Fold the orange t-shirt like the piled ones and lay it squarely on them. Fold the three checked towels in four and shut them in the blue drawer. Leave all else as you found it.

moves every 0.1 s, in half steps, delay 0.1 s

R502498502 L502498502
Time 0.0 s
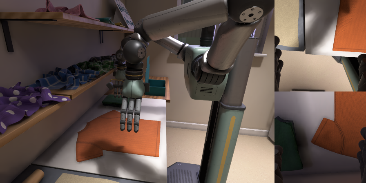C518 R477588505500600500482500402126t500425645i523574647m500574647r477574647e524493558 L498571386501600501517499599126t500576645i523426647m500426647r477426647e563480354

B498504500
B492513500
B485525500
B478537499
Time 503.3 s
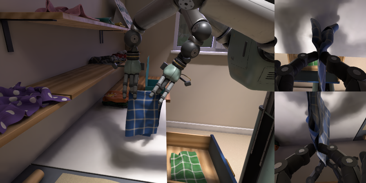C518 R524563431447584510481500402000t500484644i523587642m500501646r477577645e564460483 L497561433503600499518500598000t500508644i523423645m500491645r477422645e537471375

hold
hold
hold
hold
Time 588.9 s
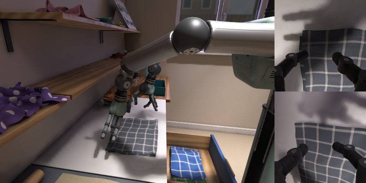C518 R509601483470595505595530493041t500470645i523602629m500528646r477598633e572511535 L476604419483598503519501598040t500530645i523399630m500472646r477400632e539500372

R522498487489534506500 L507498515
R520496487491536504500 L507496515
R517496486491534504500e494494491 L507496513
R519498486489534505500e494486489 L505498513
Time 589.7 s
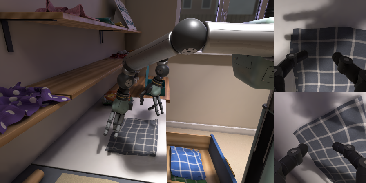C518 R516601477466594506575531442041t500470645i523602629m500528646r477598633e572510535 L478603425483598503519501598040t500530645i523399630m500472646r477400632e538501376

R520502481487534505500 L506500511
R518502480486534503500e494500489 L506500511
R518500478486534503500e490490484 L505498513
R518502478489534505500e489498480 L507500513
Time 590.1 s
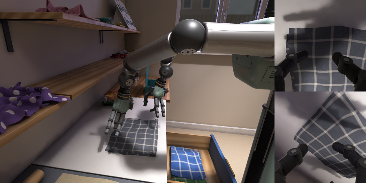C518 R520601474464593506556527422041t500470645i523602629m500528646r477598633e571510533 L478604428483598503519501598040t500530645i523399630m500472646r477400632e538501378

R518504478489534505500e489500480 L507500513
R515504474487534505500e487492480 L505500513
R515504474487532505500e490496474 L507502515
R514504472487534505500e488496472 L508500517
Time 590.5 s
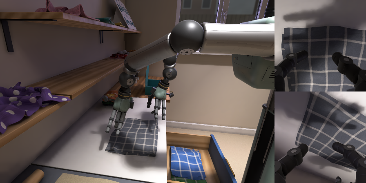C518 R523602469462592507533520408041t500470645i523602629m500528646r477598633e569508528 L479604431483598503519501598040t500530645i523399630m500472646r477400632e538501380

R512506471486534503500e487496470 L508502519
R511506465486534503500e486502466 L509506525
R509508459487532505500e485502460 L509506531
R508516453487532505500e483500450 L512510534502500500500
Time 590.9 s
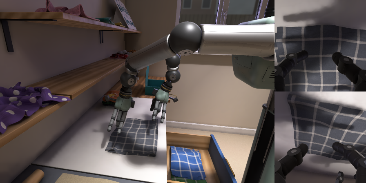C518 R525604462462592507508511401041t500470645i523602629m500528646r477598633e566508522 L480605435483598503519501598040t500530645i523399630m500472646r477400632e538502384

R504518452487532505500e487514450 L512512536
R501524451487530505500e491530451 L512518538
R501534457492518502500e493532459 L510526535
R500540461 L509532531
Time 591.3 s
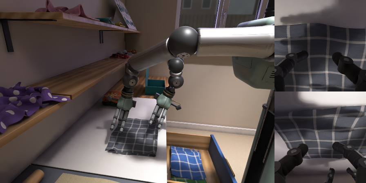C518 R526608451460591508483501401041t500470645i523602629m500528646r477598633e563510511 L482608443483599504519500598040t500530645i523399630m500472646r477400632e539506391

R499538469 L508532525
R499532478 L508526519
R502516489 L504512509
hold
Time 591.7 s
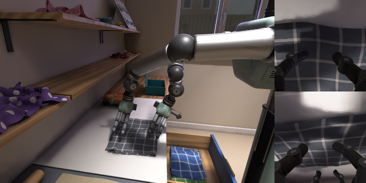C518 R525617445460591508481500402041t500470645i523602629m500528646r477598633e563517503 L483615449483599503519500598040t500530645i523399630m500472646r477400632e541511397

R502498502
hold
hold
hold
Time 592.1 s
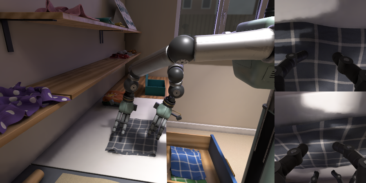C518 R525617444460591508481500402041t500470645i523602629m500528646r477598633e563517503 L483616449483599503519500598040t500530645i523399630m500472646r477400632e541511398

R500498500
R498498498
hold
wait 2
R506510499 L503510495
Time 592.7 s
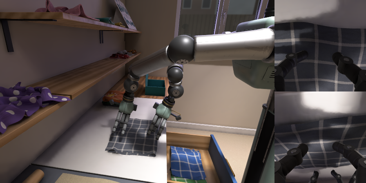C518 R525617444460591508481500402041t500470645i523602629m500528646r477598633e563517503 L483616449483599503519500598040t500530645i523399630m500472646r477400632e541511398

R508522498 L504520491
R506524499 L504522489
R504520501 L502518491
R504516501 L503516493
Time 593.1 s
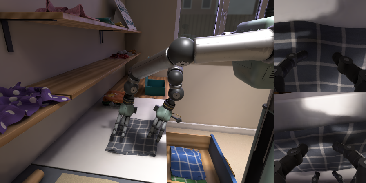C518 R525621444460591508481500402041t500470645i523602629m500528646r477598633e563520502 L483619448483599503519500598040t500530645i523399630m500472646r477400632e541514397

R504514499 L503512497
R502510500 L504510499
R502508500 L504508499
R502506502 L504506499
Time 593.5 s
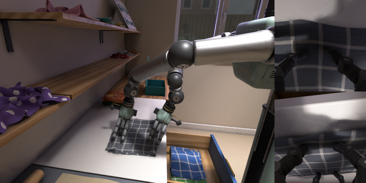C518 R526625444460591508481500402041t500470645i523602629m500528646r477598633e564522501 L483623447483599503519500598040t500530645i523399630m500472646r477400632e541516398

R502506502 L504506499
hold
hold
R502506500t500503500m500497500 Lt500497500m500503500r500497498
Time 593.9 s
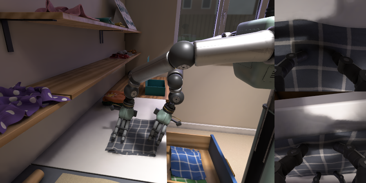C518 R526625444460591508481500402041t500470645i523602629m500529646r477598633e564522501 L483623447483598504519500598040t500529645i523399630m500472646r477400632e541516398

Rt500504500m500496500 L502508500t500495500m500504500
Lm500504500
Rt500504500m500496500 L503508497t500495500m500504500
Rt500504500m500496500 Lt500495500m500504500
